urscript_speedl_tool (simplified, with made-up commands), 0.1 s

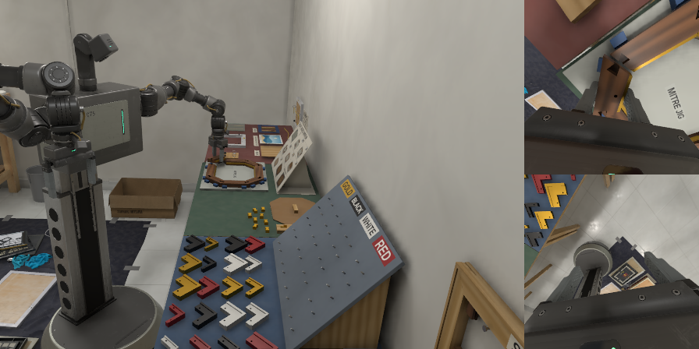R -489 471 1045, 0 100 0, -52 0 -85, 110. L -209 789 2207, 0 100 1, 73 0 -68, 46. Base. Camera 1643, 2 37 93, 100 -5 0

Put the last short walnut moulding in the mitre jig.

right: speedl(in_tool([0.000, 0.000, 0.000, 0.00, 0.00, 0.00]), a=5)
right: rq_move(0)
left: speedl(in_tool([0.000, 0.003, 0.019, 0.00, 0.00, 0.00]), a=5)
left: rq_move(166)
set_base([0.000, 0.000, 0.00])
